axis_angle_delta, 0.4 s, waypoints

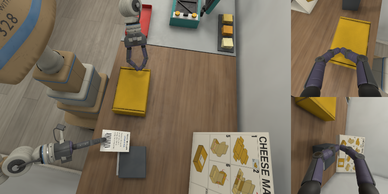R 393 -352 171, 84 38 -39, 41 3 91, 0, tips 0 -6 145, 0 6 146. L 481 -23 146, 19 -64 -75, -96 -29 0, 0, tips 0 9 145, 0 -4 146. Base. Camera 567 -358 724, -6 33 -94, 99 13 -2

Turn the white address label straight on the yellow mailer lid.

right position: 2.2 16.7 -0.4; rotation: 0.07 -0.04 -1.00 2.8; thumb: 0.0 0.8 -0.4; index: 0.0 -1.3 -0.6
left position: 0.0 0.0 0.0; thumb: 0.0 -0.3 -0.1; index: 0.0 0.3 -0.2
base: 0.0 0.0 0.0
